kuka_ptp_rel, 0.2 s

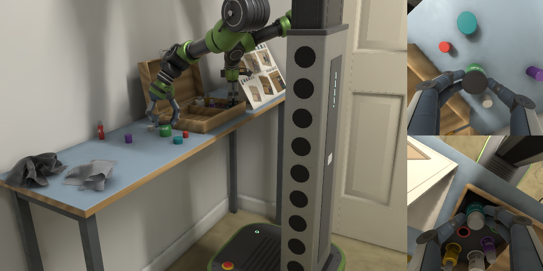R joints -39 -23 93 -40 -79 -74, 274 -150 54, -1 1 -100, -55 83 1, 32, tips 0 -25 145, 12 24 146, -12 24 146. L joints -16 -17 89 -43 -62 -94, 354 210 50, 0 0 -100, 62 78 0, 36, tips 0 27 145, 12 -26 146, -12 -26 147. Torso joints 845. Base. Camera -477 1200 443, 53 -78 -33, -84 -54 -4

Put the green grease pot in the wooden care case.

R: PTP_REL {A1 -0.04, A2 -0.07, A3 0.20, A4 0.02, A5 -0.12, A6 -0.06}
R: GRIP(35.0)
R: SET_thumb({thumb_x 0.0, thumb_y -1.1, thumb_z 0.1})
R: SET_index({index_x 0.0, index_y 1.7, index_z 0.1})
L: GRIP(21.5)
